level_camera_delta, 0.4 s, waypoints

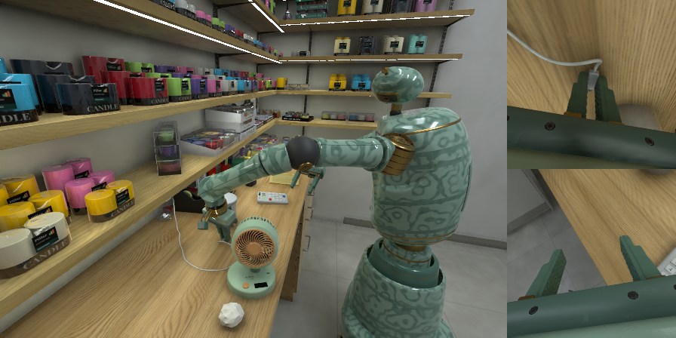R 199 408 920, -48 65 -60, -79 -1 62, 70. L -92 511 729, 15 97 20, -79 0 61, 11. Camera 526, 0 34 94, 100 -1 0

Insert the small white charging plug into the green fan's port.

R500500500 L501483499500500500489
